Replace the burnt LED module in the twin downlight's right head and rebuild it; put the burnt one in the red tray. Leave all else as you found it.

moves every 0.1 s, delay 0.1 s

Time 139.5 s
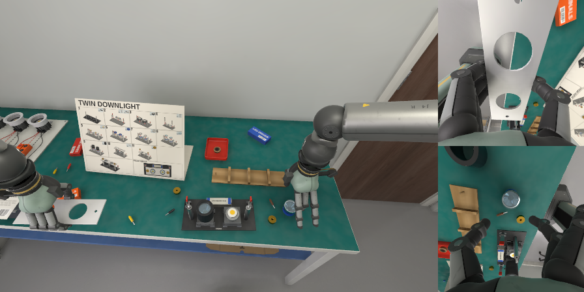C548 R562653332499600500518500402067t500454645i523603629m500539647r477600632e617544299 L392640313500600500500500600047t500537644i523472646m500472646r477471646e358546252 E500548

R504518499t500503500i500495504m500490499r500500499
R500509499i500499500m500500499r500503497
Rt500501500i500501499m500501500
Rt500503500m500505501r500504496
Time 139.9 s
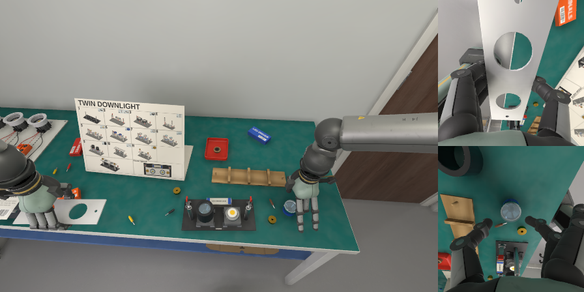C548 R565662332499600500518500402057t500458645i523600631m500533646r477598633e618549299 L392640313500600500500500600047t500537644i523472646m500472646r477471646e358546252 E500548

Rr500504496
hold
Rr500504496
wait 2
R501505499
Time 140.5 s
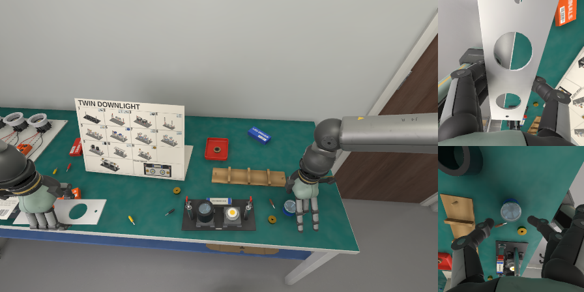C548 R565662332500600500518500402060t500460645i523603629m500538647r477598633e618549299 L392640313500600500500500600047t500537644i523472646m500472646r477471646e358546252 E500548

R502512499r500504496
R502519499
R501523500
R501523499r500507494
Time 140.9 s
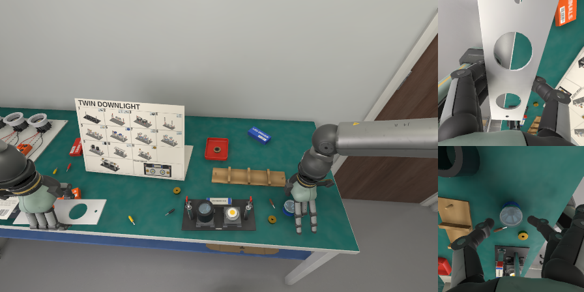C548 R565668332499600499518500402060t500460645i523603629m500538647r477598633e617552300 L392640313500600500500500600047t500537644i523472646m500472646r477471646e358546252 E500548

R501519499e497518501
R501514499501500499500r500504496e498516500
R501509498r500501499e499509500
R501504499e497503502
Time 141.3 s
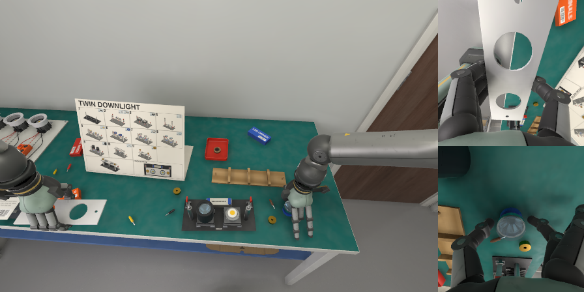C548 R565676332500600500518500402060t500460645i523603629m500538647r477602630e615559300 L392640313500600500500500600047t500537644i523472646m500472646r477471646e358546252 E500548

Rr500503498
hold
Rt500502500m500498500r500501499
Rt500505500m500495500
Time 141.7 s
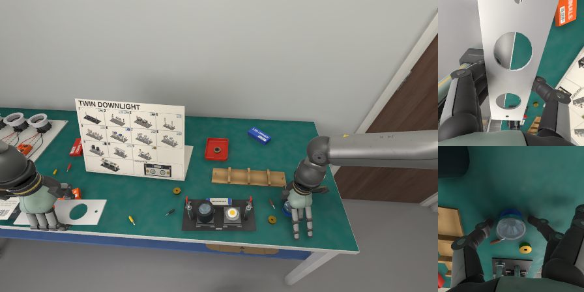C548 R565677333500600500518500402060t500460645i523603629m500538647r477603629e615559301 L392640313500600500500500600047t500537644i523472646m500472646r477471646e358546252 E500548

hold
R500500499t500505500m500495500
Rt500505499m500494499
Rt500506499
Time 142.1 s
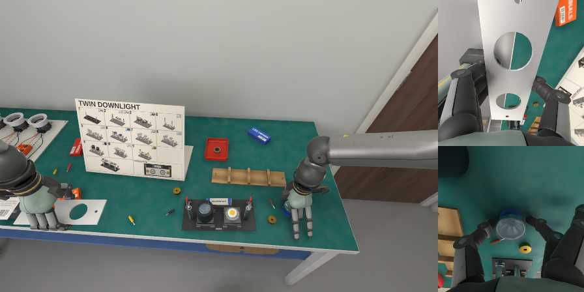C548 R565677332500600500518500402052t500464645i523603629m500534647r477603629e615559301 L392640313500600500500500600047t500537644i523472646m500472646r477471646e358546252 E500548

Rt500505500m500494500
Rt500505500m500495500
Rt500505500m500495500
Rt500501500m500499500
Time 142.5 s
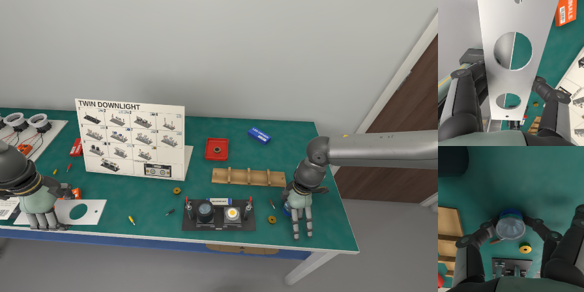C548 R565677332500600500518500402040t500470645i523603629m500528647r477603629e615559301 L392640313500600500500500600047t500537644i523472646m500472646r477471646e358546252 E500548

Rt500505499i500498502m500492498r500498501
Rt500509498i500495505m500485496r500495504
Rt500513496i500494505m500479493r500494505
Ri500494505m500481494r500494505
Rt500514496i500494505m500480494r500494505
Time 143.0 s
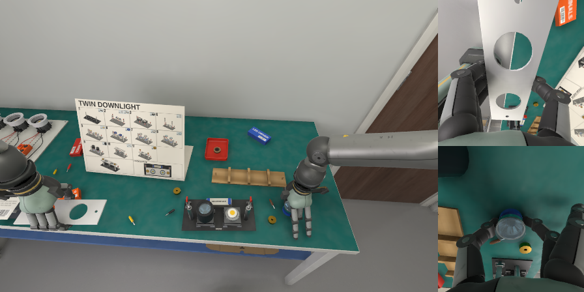C548 R565677332500600500518500402037t500471645i523598633m500526646r477598633e615559301 L392640313500600500500500600047t500537644i523472646m500472646r477471646e358546252 E500548

Ri500494505r500493505
Ri500493505r500493504
Ri500495503r500493504
Rr500493504
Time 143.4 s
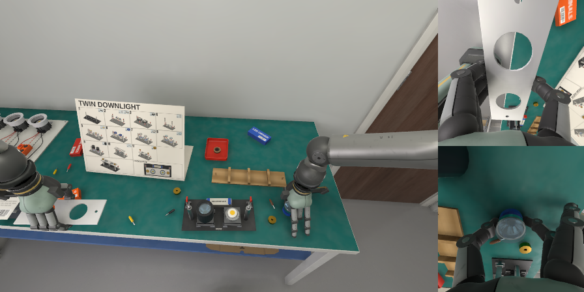C548 R565677332500600500518500402037t500472645i523592638m500526646r477590639e615559301 L392640313500600500500500600047t500537644i523472646m500472646r477471646e358546252 E500548

R501499499i500497502r500493504
R501494499i500495503r500493504
R501488499r500494503
R500482499
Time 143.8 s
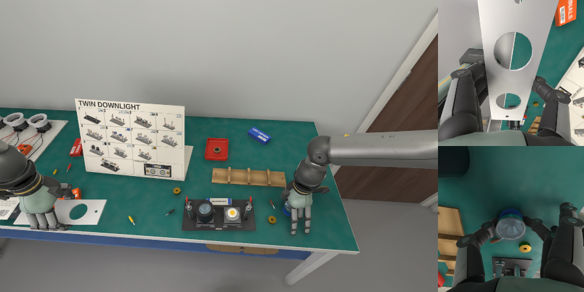C548 R565675332500600500518500402037t500472645i523586642m500526646r477581644e615559301 L392640313500600500500500600047t500537644i523472646m500472646r477471646e358547252 E500548

R500476499
R500468499
R500461499i500498501r500499500
R495457499
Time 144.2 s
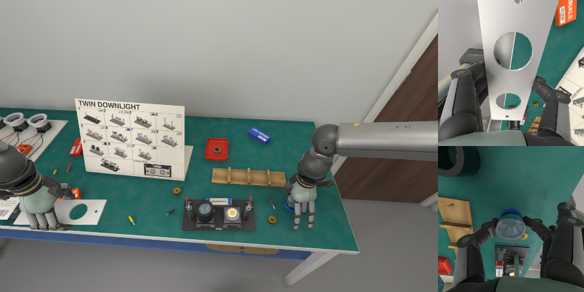C548 R565664332500600501518500402037t500472645i523584643m500526646r477578645e618554299 L392640313500600500500500600047t500537644i523472646m500472646r477471646e358546252 E500548

R489457498
R480464496499500501500e491482506
R471473495e482484513
R460483493
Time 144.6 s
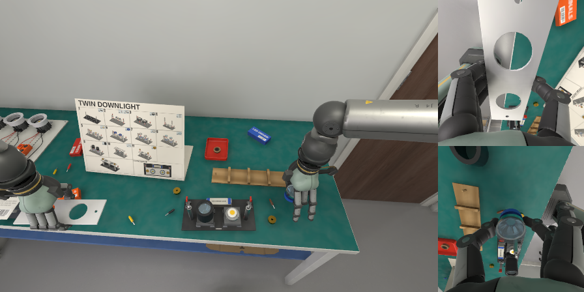C548 R558647331500600500518500402037t500472645i523582644m500526646r477578645e618545299 L392640313500600500500500600047t500537644i523472646m500472646r477471646e358546253 E500548

R452491492
R449497491
R447499491
R447501490
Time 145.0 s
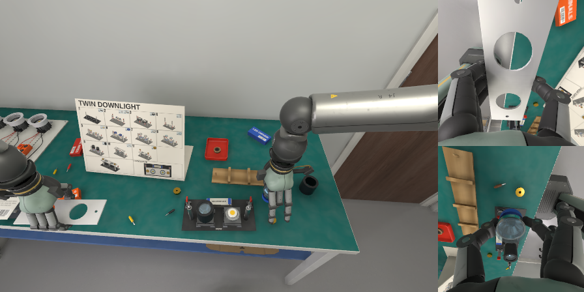C548 R538644328500600500518500402037t500472645i523582644m500526646r477578645e605543308 L392640313500600500500500600047t500537644i523472646m500472646r477471646e358546252 E500548

R451505491e455504519
R459512492
R468518494
R479523496
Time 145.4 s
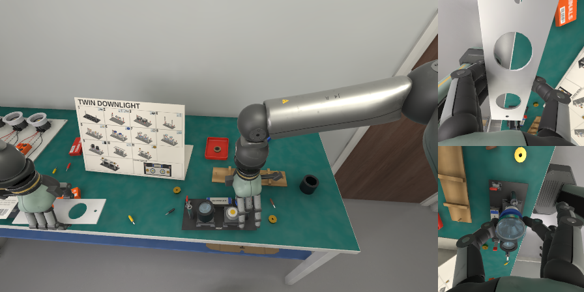C548 R518647325500600500518500402037t500472645i523582644m500526646r477578645e587544316 L393639313500600500500500600047t500537644i523472646m500472646r477471646e359546252 E500548

R489526497
R496521498
R500515498
R501507499
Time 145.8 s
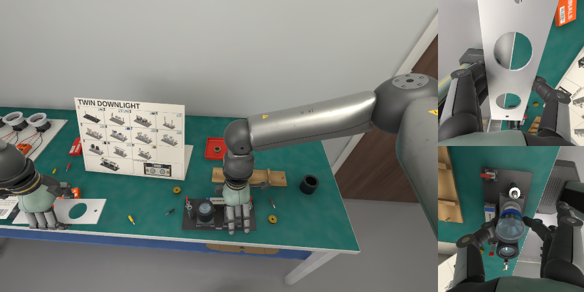C548 R513657324500600499518499402037t500472645i523582644m500526646r477578645e579552318 L393639313500600500500500600047t500537644i523472646m500472646r477471646e359546252 E500548

hold
R501499499
hold
hold
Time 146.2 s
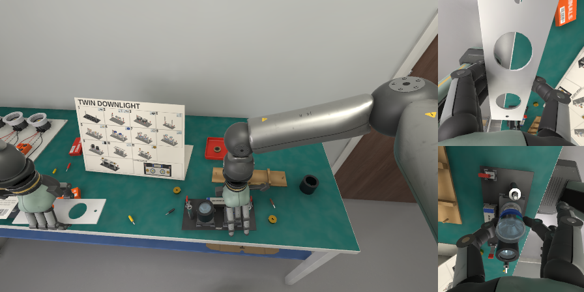C548 R513658324500600500518500402037t500472645i523582644m500526646r477578645e579553318 L393639313500600500500500600047t500537644i523472646m500472646r477471646e359546252 E500548

R502503499
R502506499
R502508499
R501508499
R501508499
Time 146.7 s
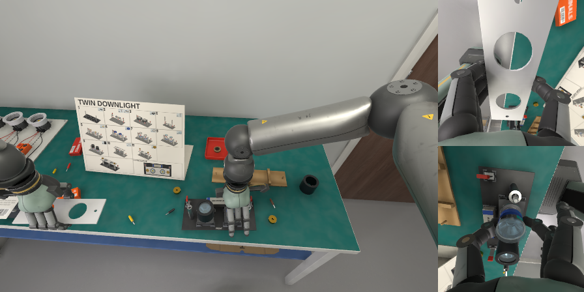C548 R513660324500600500518500402037t500472645i523582644m500526646r477578645e579555318 L393639313500600500500500600047t500537644i523472646m500472646r477471646e359546252 E500548

R501508499
R501507499
R501505499
R501502499
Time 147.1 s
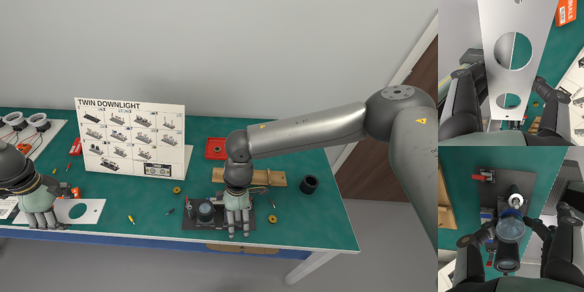C548 R513664324500600500518500402037t500472645i523582644m500526646r477578645e578557318 L393639313500600500500500600047t500537644i523472646m500472646r477471646e359546252 E500548

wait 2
Rt500507499m500490498
Rt500501500m500499500
Rt500499500m500501500
hold
Rt500499500
Rt500499500m500501500
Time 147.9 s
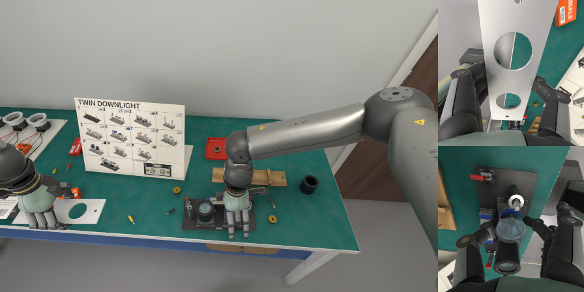C548 R513665324500600500518500402041t500470645i523582644m500529647r477578645e578557318 L393639313500600500500500600047t500537644i523472646m500472646r477471646e359546252 E500548

Rt500495500i500501499m500505500r500502499
Rt500490500i500510493m500509500r500512494
Rt500492500i500513492r500514492
Ri500515490r500516490
Ri500511492m500502500r500514490
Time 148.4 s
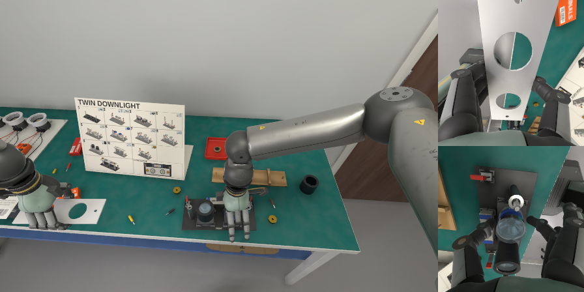C548 R513665324500600500518500402056t500462645i523593637m500536647r477589639e578558318 L393639313500600500500500600047t500537644i523472646m500472646r477471646e359546252 E500548

Ri500507494r500511492
Ri500504496
hold
R501495499r500501499
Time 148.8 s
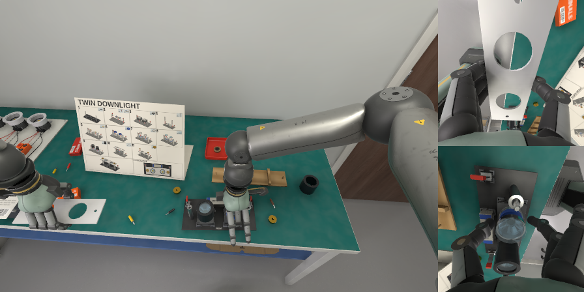C548 R513665324500600500518500402058t500461645i523601630m500537647r477602630e578558318 L393639313500600500500500600047t500537644i523472646m500472646r477471646e359546252 E500548

R501488499i500501499
R501480499
R501472499
R505468501500499500500t500496500m500503500
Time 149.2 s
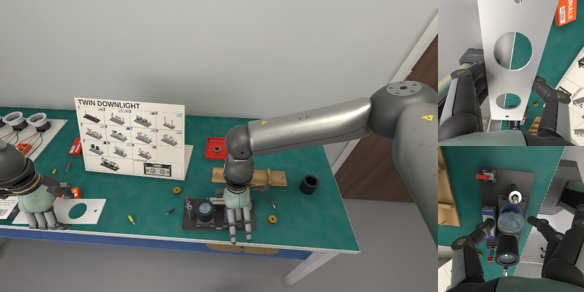C548 R513659324500600500518500402058t500461645i523602629m500537647r477602629e579555318 L393639313500600500500500600047t500537644i523472646m500472646r477471646e359546252 E500548

R513471504500497500500t500494500m500506500
R526478509500495500500m500505500
R539486515500493500500
R548492519500491500500e534486487
